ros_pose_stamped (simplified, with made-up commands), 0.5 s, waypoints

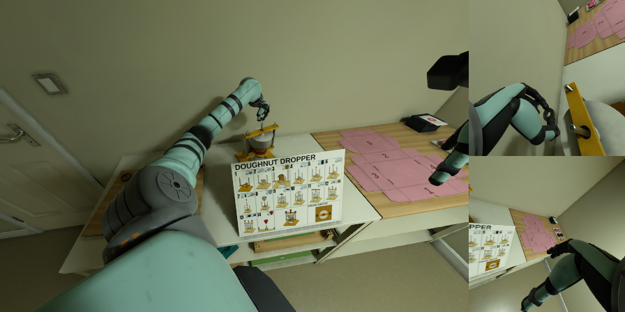R 406 10 482, 0 0 -100, 100 0 0, 81, tips 13 -10 103, 18 89 104, 3 90 105. L 586 529 252, 1 0 -100, -98 -21 -1, 9, tips 14 -24 91, 15 -53 92, 5 -38 54. Base. Head 52 41. Camera 73 69 655, 42 59 -69, 79 -61 -4
right_pose: {position: {x: 0.4061, y: 0.0102, z: 0.4819}, orientation: {x: 0.708, y: 0.706, z: 0.001, w: 0.002}}
right_gripper: {position: 0.0806}
right_thumb: {thumb_x: 0.0126, thumb_y: -0.0103, thumb_z: 0.1033}
right_index: {index_x: 0.0178, index_y: 0.0890, index_z: 0.1043}
right_middle: {middle_x: 0.0034, middle_y: 0.0896, middle_z: 0.1053}
left_pose: {position: {x: 0.5857, y: 0.5294, z: 0.2518}, orientation: {x: -0.779, y: 0.628, z: -0.002, w: 0.002}}
left_gripper: {position: 0.0086}
left_thumb: {thumb_x: 0.0145, thumb_y: -0.0240, thumb_z: 0.0905}
left_index: {index_x: 0.0153, index_y: -0.0526, index_z: 0.0916}
left_middle: {middle_x: 0.0053, middle_y: -0.0377, middle_z: 0.0545}
base: {forward: 0.0000, left: 0.0000, turn_left: 0.000}
head: {pan: 0.910, tilt: 0.723}

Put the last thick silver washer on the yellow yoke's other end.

right_pose: {position: {x: 0.4056, y: 0.0103, z: 0.4821}, orientation: {x: 0.708, y: 0.706, z: 0.001, w: 0.001}}
left_pose: {position: {x: 0.6244, y: 0.5006, z: 0.2514}, orientation: {x: -0.756, y: 0.654, z: -0.001, w: 0.005}}
left_gripper: {position: 0.0047}
left_thumb: {thumb_x: 0.0144, thumb_y: -0.0259, thumb_z: 0.0892}
left_index: {index_x: 0.0158, index_y: -0.0488, index_z: 0.0901}
left_middle: {middle_x: 0.0054, middle_y: -0.0377, middle_z: 0.0538}
base: {forward: 0.0002, left: -0.0002, turn_left: 0.000}
